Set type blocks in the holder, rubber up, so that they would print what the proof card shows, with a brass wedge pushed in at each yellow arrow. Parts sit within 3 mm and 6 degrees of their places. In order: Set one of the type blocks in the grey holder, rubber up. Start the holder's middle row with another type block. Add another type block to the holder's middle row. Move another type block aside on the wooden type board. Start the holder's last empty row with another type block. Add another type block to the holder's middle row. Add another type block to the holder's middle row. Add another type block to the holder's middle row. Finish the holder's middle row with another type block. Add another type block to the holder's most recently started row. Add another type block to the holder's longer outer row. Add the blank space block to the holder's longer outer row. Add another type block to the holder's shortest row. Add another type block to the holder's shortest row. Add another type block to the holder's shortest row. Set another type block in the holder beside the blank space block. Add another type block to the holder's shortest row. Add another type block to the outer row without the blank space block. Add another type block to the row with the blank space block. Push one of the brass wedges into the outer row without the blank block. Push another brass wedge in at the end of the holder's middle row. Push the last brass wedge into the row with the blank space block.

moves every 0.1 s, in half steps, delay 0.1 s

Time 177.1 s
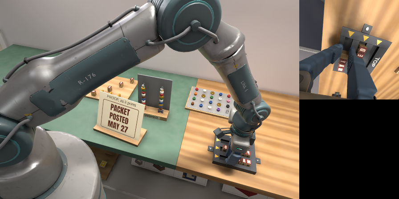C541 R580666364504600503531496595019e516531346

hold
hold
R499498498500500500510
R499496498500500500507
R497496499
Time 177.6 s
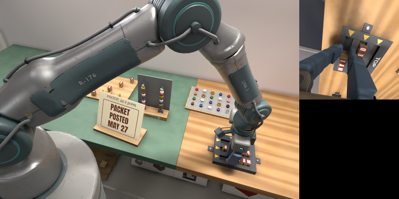C541 R580666364503600502531498595019e516532346

hold
hold
hold
R498498501
hold
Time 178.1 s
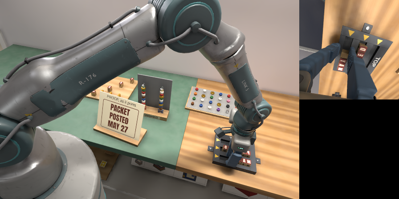C541 R580666364503600502531498595026e516532346

hold
R499496498
hold
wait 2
R497480499
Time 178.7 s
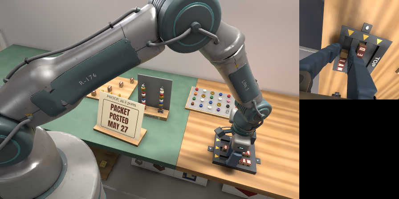C541 R581666364503600502531498595026e516532346

R496460499
R484438503500498500500
R467428509500494500500
R442416516500488500500
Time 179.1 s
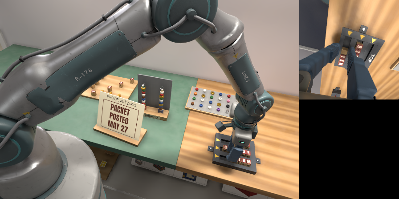C541 R579658365503600502530498595026e513527346

R420410525500482500500
R407410532500478500500
R402414536500476502500
R398420540500474502500
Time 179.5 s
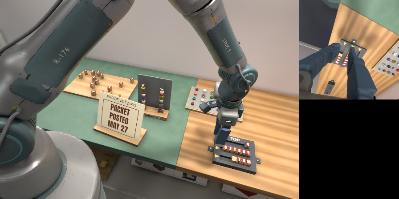C541 R562640371504600502517497598026e499509347

R395424542500472502500
R392428547498470502500
R392432549498468504500
R390438554500466504500
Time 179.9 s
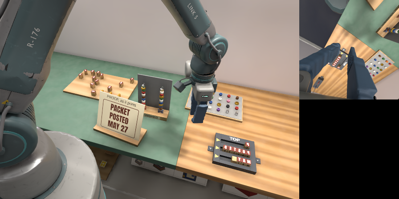C541 R541625381504600502497498600026e481495348

R388442555500466504500
R388448558500464502500
R387456560500462502500
R387464564501462502500
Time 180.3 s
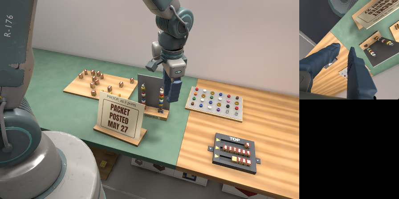C541 R518614392502600502472499596026e463486348

R387468568501462503500
R386478572498462504500
R385486575498460504500
R387498575501462503500
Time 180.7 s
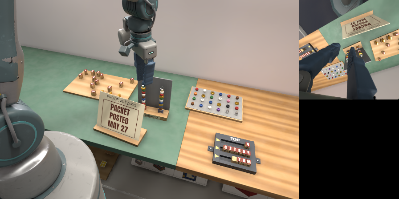C541 R498608405502600501450500587026e450483348

R389506577501462503500
R391518577500462503500
R394528582500464503500
R397540580501466501500
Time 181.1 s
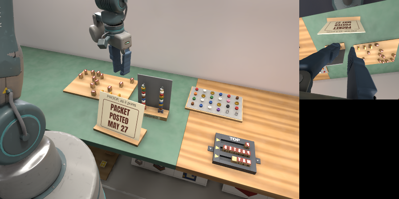C541 R473611423501600500426500567026e444484355

R401550578501466502500
R408560577501468502500
R413570576501470502500
R422580573501472502500
